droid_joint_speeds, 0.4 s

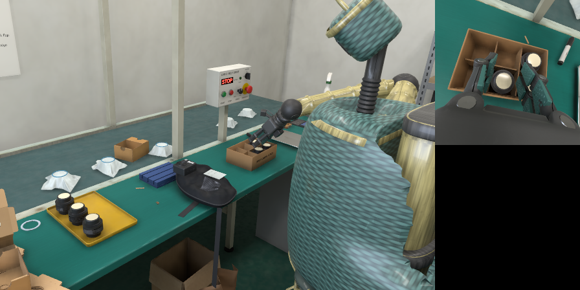R joints 126 73 49 136 55 58 69, 647 -307 867, 64 7 -77, 10 -99 0, 49. Torso joints 508. Base. Camera -347 876 1462, 67 -63 -38, -67 -74 4

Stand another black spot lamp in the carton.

[0.00, -0.35, 0.19, 0.07, 0.15, 0.05, 0.16, 0.44, 0.000, 0.000, 0.000, 0.000]
